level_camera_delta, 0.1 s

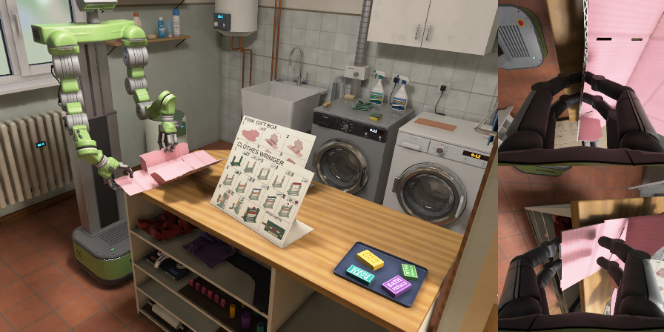R -543 854 1604, 39 80 46, 53 -60 60, 53, tips 19 -35 147, 18 34 147, -18 34 147, -18 -35 146. L -386 803 1851, 0 98 -21, 74 -14 -66, 0, tips 19 9 144, 18 -4 142, -18 -5 142, -18 7 142. Base. Camera 1739, 2 43 90, 100 -4 0

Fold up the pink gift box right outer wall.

R520486513507500494501t500500500i500500500m500500500r500500500 L500504501t500480489i500531477m500531479r500466475
